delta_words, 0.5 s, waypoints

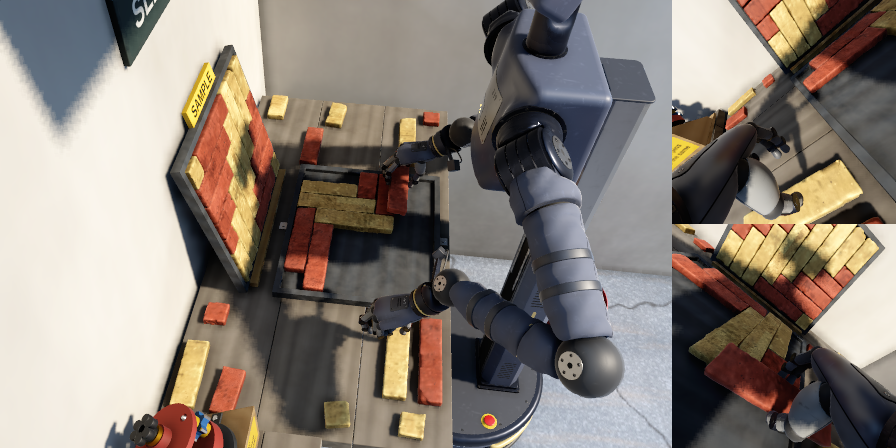R 194 1121 1144, -19 98 2, -98 -19 11, 44, tips 15 18 124, 24 76 125, 6 76 125, -10 42 56, -22 41 51. L 133 1121 690, -2 100 0, 99 2 -12, 55, tips 15 -12 124, 24 -82 125, 6 -82 126, -10 -40 66, -21 -39 60. Base. Camera 1176, 2 75 66, 100 -2 0

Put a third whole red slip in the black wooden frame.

R right 19 up 5 near 47 tipaway 1 tipleft 2 close 14t504539486i498477495m499480493r500500501l500500500 L right 24 down 1 near 35 tipright 2 close 1t500500500i500500500r500500500l500500500
